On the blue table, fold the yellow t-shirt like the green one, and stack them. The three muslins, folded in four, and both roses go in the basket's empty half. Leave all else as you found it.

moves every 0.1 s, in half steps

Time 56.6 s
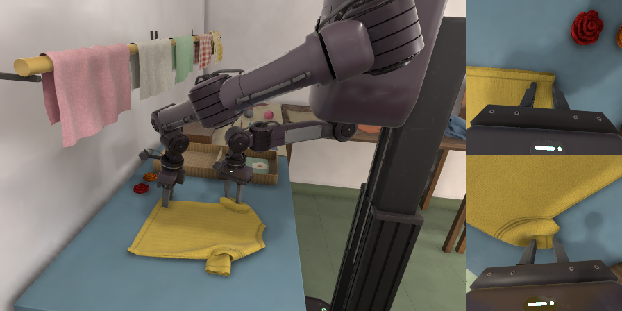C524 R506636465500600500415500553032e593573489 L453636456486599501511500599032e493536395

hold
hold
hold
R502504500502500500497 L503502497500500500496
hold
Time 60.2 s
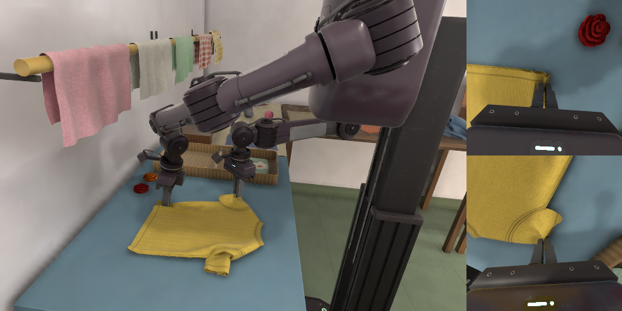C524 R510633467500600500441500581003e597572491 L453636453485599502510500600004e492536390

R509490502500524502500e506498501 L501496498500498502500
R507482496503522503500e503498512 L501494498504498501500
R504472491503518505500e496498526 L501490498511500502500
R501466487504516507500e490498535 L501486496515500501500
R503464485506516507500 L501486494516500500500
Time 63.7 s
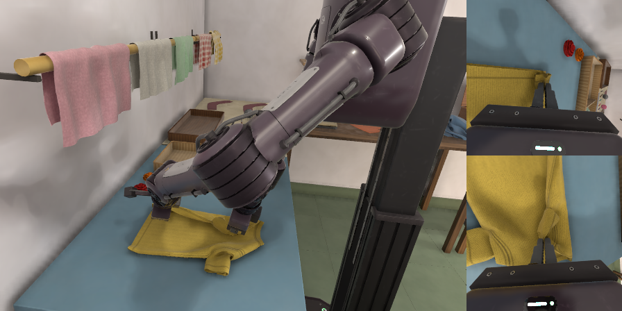C524 R507630418487590541525462589003e547571479 L452631443477569569507430571003e503544341

hold
L502500501
hold
R502500501
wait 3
L501498504
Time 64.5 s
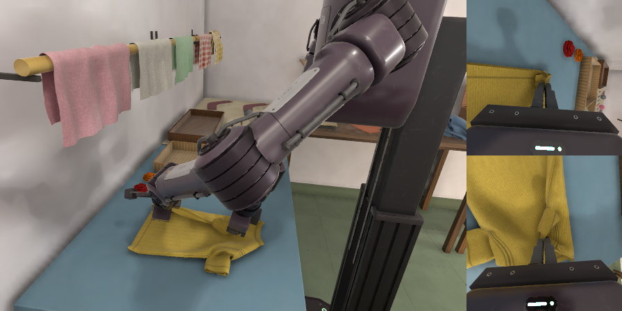C524 R507631418487590542526462589003e547571478 L452631443477568570506429570003e503544341

hold
hold
L502500501
hold
R501496504
R501490506498498500500 L502498501
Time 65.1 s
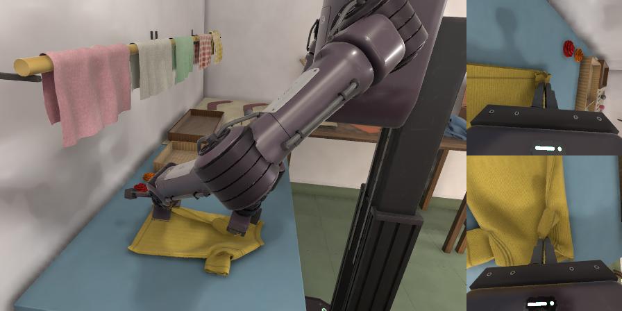C524 R507631418487590542525463589003e547571478 L452632444477568570506429570003e503545341

R502480510496496499500
R502474516496492499500
R502470518494492499500
R502470518494492499500
R502472518495490497500
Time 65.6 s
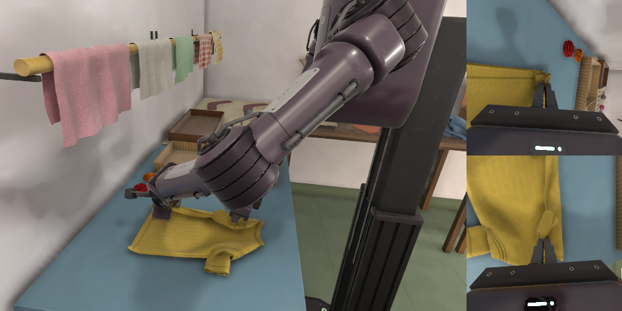C524 R507624422485592535518468593003e548571486 L452632444477568570506429570003e503545341

R503472520495490497500
R502476524493490498500
R503482528491490498500
R503486530491490498500
R504486532493490498500
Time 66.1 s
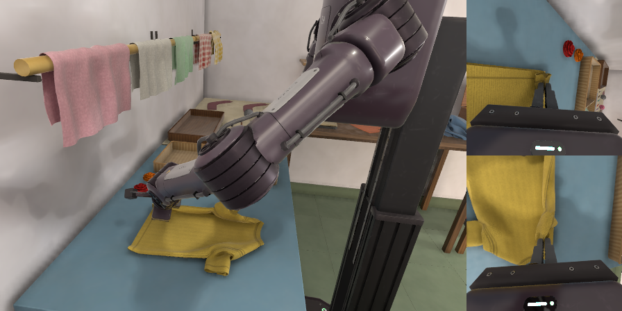C524 R507618429484595527508474596003e553572495 L452632444477568570506429570003e503545341

R504486532493490498500
R505486530493490496500
R503486530491488496500
R503486530491488498500
R506490532493490498500
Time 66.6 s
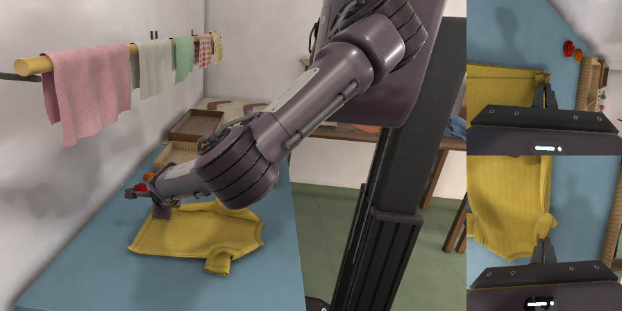C524 R508615437485597518497482598003e562572503 L452632444477568570506429570003e503545341

R504498532495488495500
R504504532494488493500
R504508534494488493500
R504508532495488495500
R504508532495488495500
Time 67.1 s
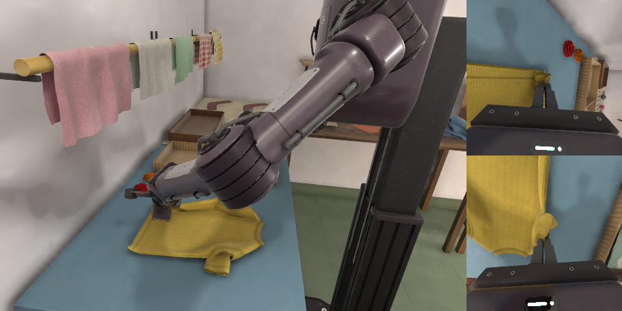C524 R508616446489599511485488598003e574573506 L452632444477568570506429571003e503545341

R504508532495488495500
R506508532494488493500
R504512532494488493500
R503516528495488495500
R504520526497490497500e536500471
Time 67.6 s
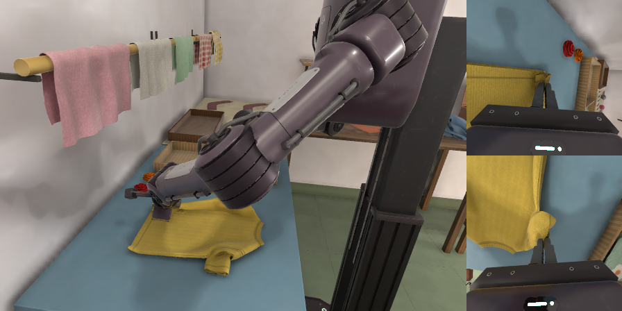C524 R509620454494600504473494596003e587573501 L452632444477568570506429571003e503545341

R504522526497492497500e532500470
R504524526497494495500e524500472
R504524524497494495500
R503522522497492495500
R501522522497492497500
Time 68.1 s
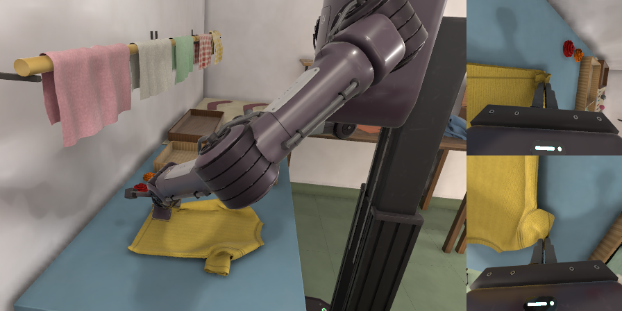C524 R509627461499600501466499594003e594572493 L452632444477568570506429571003e503545341

R500516508502498501500
R499504486510506506500
R498498474513512511500
R499496469513512511500
R501496469513512509500
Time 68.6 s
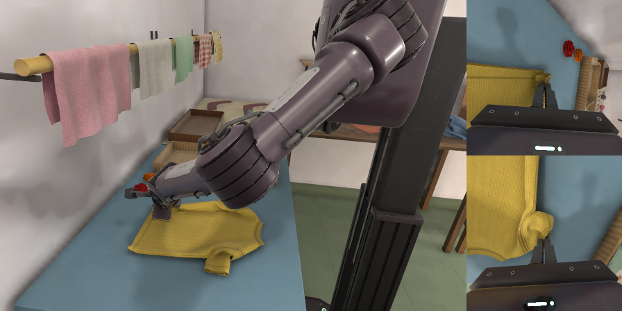C524 R509628456492599511474487596003e586572504 L452632444477568570506429571003e503545341

R500496467511514510500
R500496467508514508500
R500496467508514508500
R500496467510514508500
R499496469510514508500
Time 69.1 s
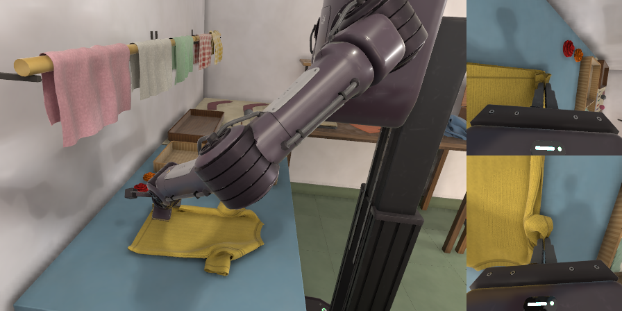C524 R508627447486596523489476596003e569571509 L452632444477568570506429571003e503545341

R499496469508514506500
R499498469508514506500
R500500467510516506500
R500502467510516506500
R498504467509514504500
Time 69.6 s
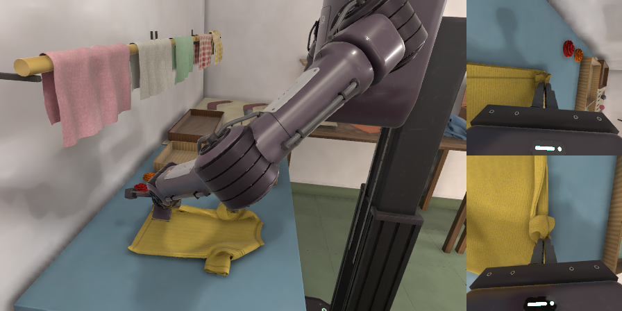C524 R507627438485593533504467594003e556571502 L452632444477568570506429571003e503545341

R499504469507514504500
R501502469507516504500
R501504469507516504500
R501506469507514504500
R499506469505512505500
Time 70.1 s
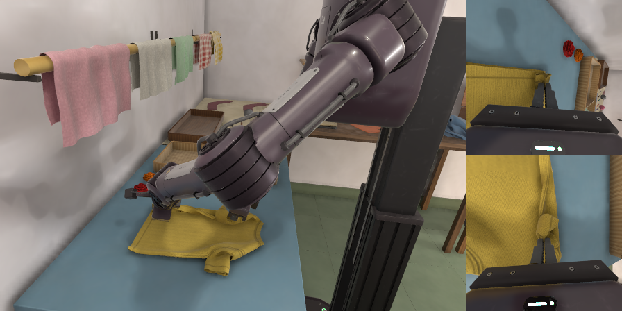C524 R507629429486590542519461590003e549571491 L452632444477568570506429571003e503545341

R499506469503510503500
R500506475502508501500
R500504482502508501500
R501502487
R501502494500502502500
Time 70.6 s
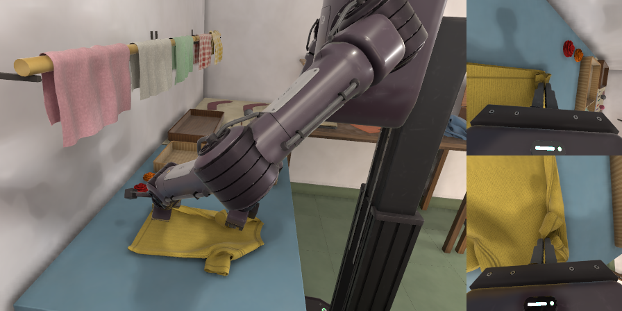C524 R506630423488589545525459588003e546571482 L452632444477568570506429570003e503545341

hold
hold
R502498501
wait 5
R505500503500500500510 L502498501500500500510
R507500504500502500508 L502498501500500500508
R509502504
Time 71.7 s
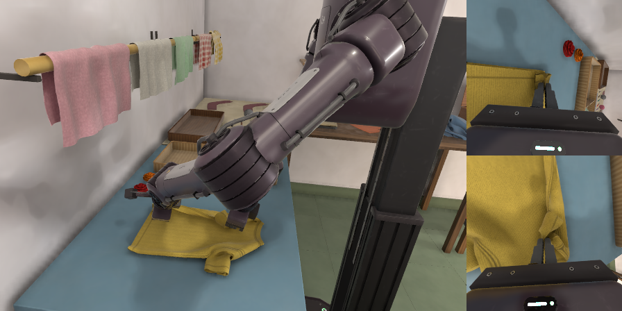C524 R507631424488589545526459588003e546571482 L452632444477568570506429571003e503545341

R511502503500500500516 L502496501500500500514
R511500502 L502496500
R508498500500500500513 L501496498500500500511
R505496497 L501498496
R502496493500500500503 L501498494500500500514
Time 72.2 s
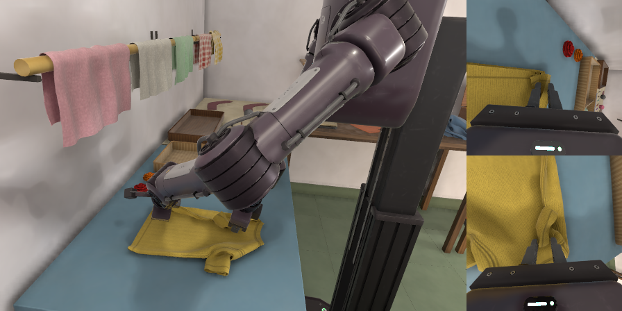C524 R509631423488589545526459588026e547571482 L452631443477568570506429570021e503544341

R501492485 L501496485
R501486479500500500503 L501492477500502500503
R500484473 L501490471
R500484473498500500500 L501490471498500500500
R498482476492500502500 L502490475492500502500e496482484
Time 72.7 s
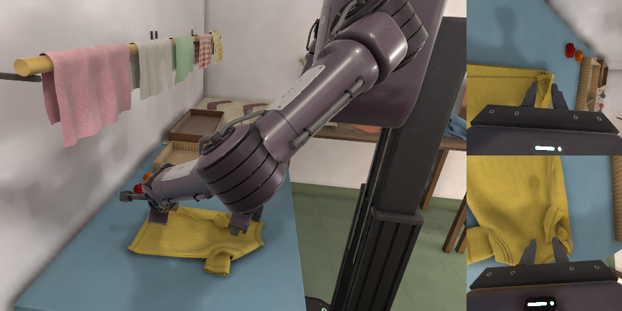C524 R508628417488589545525459588032e546570477 L451630436477568570507430571028e505542336

R499478478488498503500 L504486481486500501500
R499478478486498501500 L504484481484500502500
R501478477486498501500 L505482480484500502503
R500478475486498501500 L507482478482500502500
R500478475488500501500 L507484478482500502500
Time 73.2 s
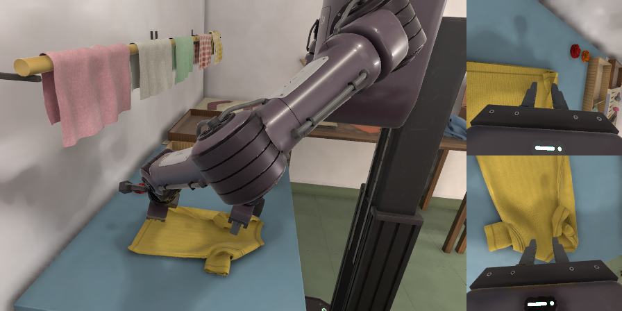C524 R507622410486593533524471593032e546571477 L452626430476577559508441580031e503536332

R501482479488500501500 L504486481486500501500
R500484484490498502500 L503488485488500501500
R500488490492498502500 L504490491490500500500
R500490492 L505494495
R501496498498500500500 L503496497498500500500
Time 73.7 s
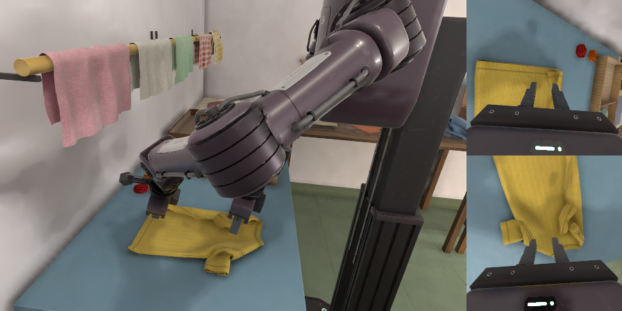C524 R507618406485596525524479595032e547571476 L453623426475582551508449586031e503533331

L502498500498500500500
hold
hold
R502500508498500500503 L501500504496500501503
R499500515496498499507 L502500508492500500509
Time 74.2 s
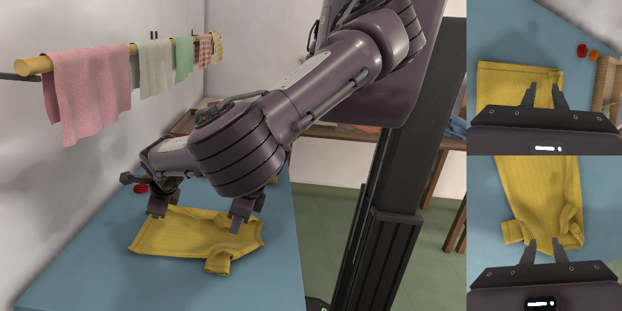C524 R507618406485596525524480595032e548571477 L452623426475583549508451587031e502533331

R495502522492496500500 L501502512486500501500
R494504526490496500513 L499504515482500502510
R494504528489496498500 L500504516482500500500
R494502528489496498505 L499504515482500500505e473496542
R494504528489496498500 L499504513482500500500
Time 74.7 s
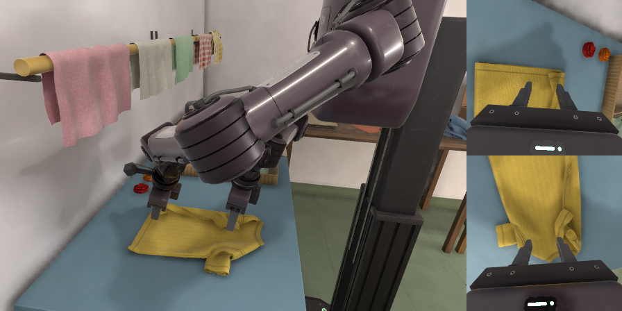C524 R505619413485598515520488597050e553573484 L452624430475590536509465593050e497533340

R494504526490498500505 L501504512480500501505
R494504526490498500500 L501504514480500501500
R494504528489496498505 L500504516482500502505
R494504528489496498500 L500502516482500502500
R496504528489496498500 L500502516482500500500
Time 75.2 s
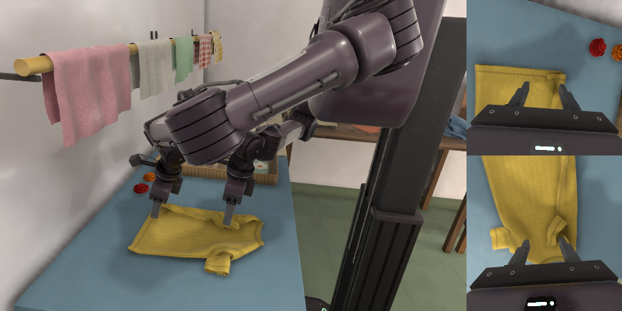C524 R503621420486599505517498599060e563575490 L451626433474594520509482598060e492534352

R498506527489496498500 L501502520482500500500
R500508527489494498500 L502502524481500498500
R502508526489494498500 L502502526481500498500
R502508526491496498500 L500502527482500500500
R500510527491496498500 L502502526482500500500
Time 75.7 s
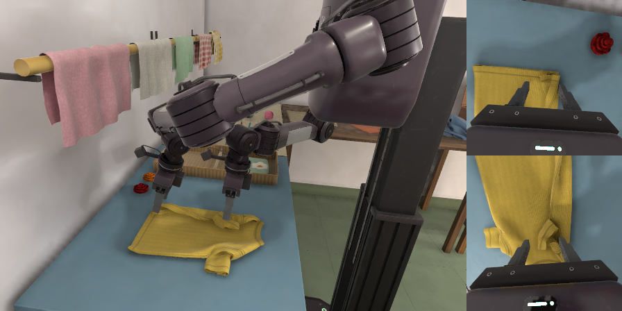C524 R502623427489599494512508599060e576576490 L451627440474597503509499600060e489535370

R500510525489494498500 L502502524484500500500
R501512520492496500500 L503506520487500499500
R503518514496498499500 L501510514490500500500
R501524506 L501516506
R501526496 L502518500
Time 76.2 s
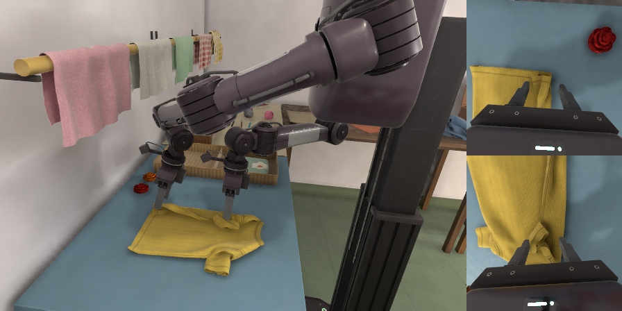C524 R502628432491599487509514599060e585575485 L451630445475596492509510599060e490535384

R500516484 L501512487500500500500
R500506475 L499504478
R499502471 L500500473e495494479
R499500469 L501498471e494492477
R497498470 L499498471
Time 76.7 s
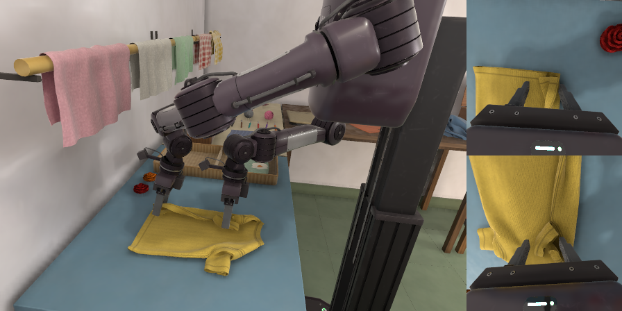C524 R501630426490599487509513599060e582575484 L450632439475596492509510599060e489535379

R499500469 L499500469
R499500469 L499500471
R501502469 L499502469
R499502469 L499502469
R499502469 L499502471
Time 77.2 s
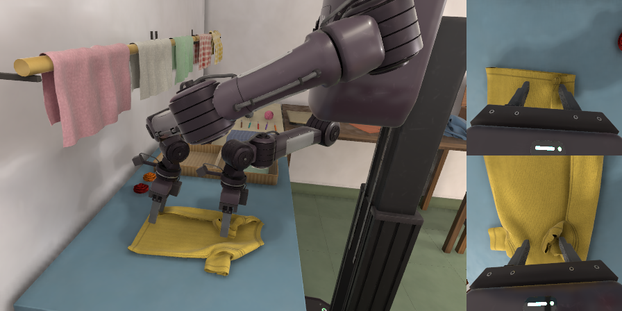C524 R501631417490599488509513599060e576576481 L450632431475596492509510599060e489535371

R499502469 L500500473
R499502469 L500500475
R499500469 L501498477
R499500471 L501498477
R500500473499500502497 L499496478
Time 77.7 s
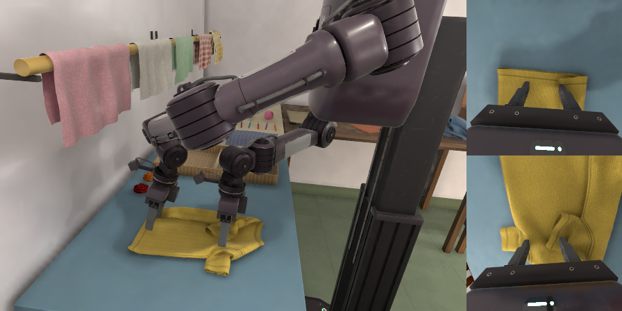C524 R500632409490599488509513599060e572575477 L449633424475596492509510599060e489535365

R500496475498500500496 L499494480502500500494
R501486485500500500500 L501490479504500499500
R502478493 L503484477506500501489e499486463
R503476497500500500497 L503482477508500500500
R503476497500500500495 L505482478508500498497
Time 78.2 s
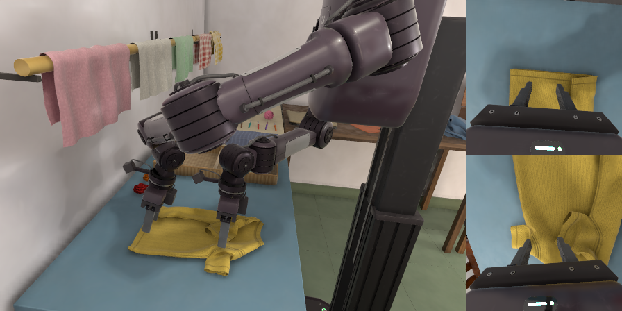C524 R500628405490599487509514599053e569575475 L449630417475597497509506599049e490532355

R503478497 L504484481508500498500
R504482499 L503486485506500501500
R502486500 L502488489504500501500
R502490501 L502492493504500499500
hold
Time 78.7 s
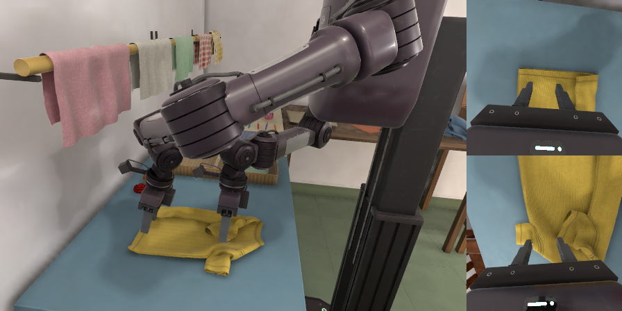C524 R500624404490599487509514599051e568575475 L449627413476597502509500600046e491530347

hold
hold
B500500505
B500500519
L502498500 B500500537
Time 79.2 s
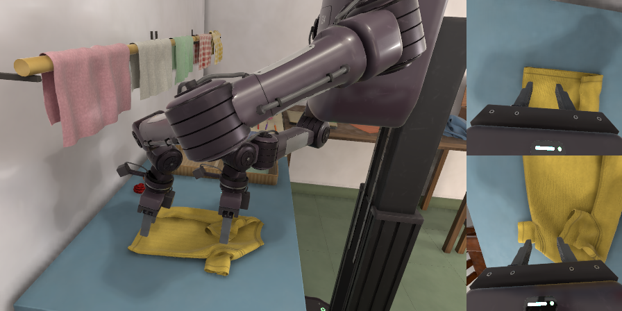C524 R501624401491599487505514599051e567575475 L450627408476597501505500600046e493530345

B500500550
B500500553
B500500547
R500498502 B500500533
B500500515
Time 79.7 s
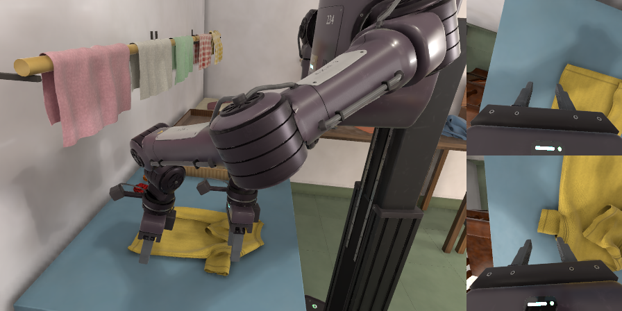C524 R506624388493599486489513599051e559575472 L454627386476597498489499599046e509530331

hold
hold
hold
hold
hold
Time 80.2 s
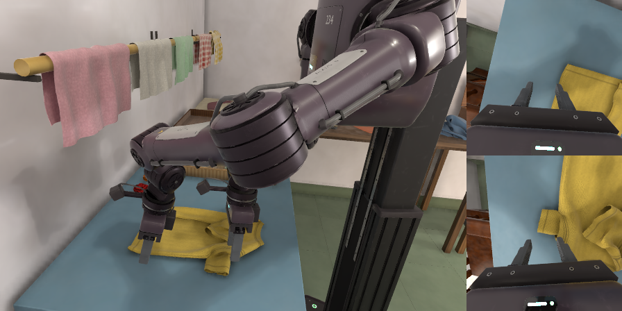C524 R506624388493599486489513599051e559575472 L454627387476597498489500599046e509530331

hold
hold
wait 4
Re493500504
hold
Re489498497
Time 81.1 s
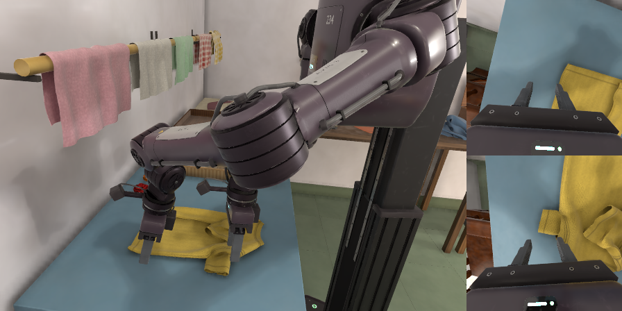C524 R506624388492599486489513599051e558575472 L454627387476597498489500599046e509530331

hold
Re487498487
Re480496484
Re480496484
Re478496485
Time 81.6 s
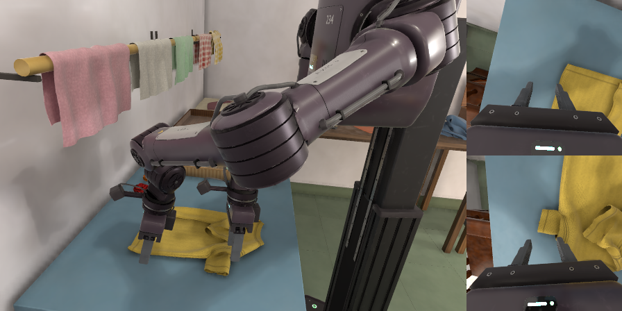C524 R506624388492599486489513599051e553575470 L454627387476597498489500599046e509530331

Re474494486
Re470492485
Re466490486
Re460490489
Re451486493
